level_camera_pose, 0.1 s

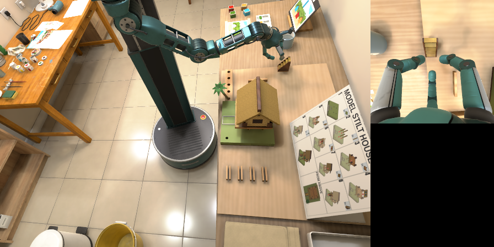R 313 859 895, 39 92 -7, -61 20 -77, 36, tips 0 -26 152, 23 13 153, -23 13 153. Base. Camera 975, -17 83 53, 98 20 0
R578715474539592493439520423036t500500500i500500500m500500500 B500500500

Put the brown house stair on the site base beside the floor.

R581720474540591493440520422037i500500499
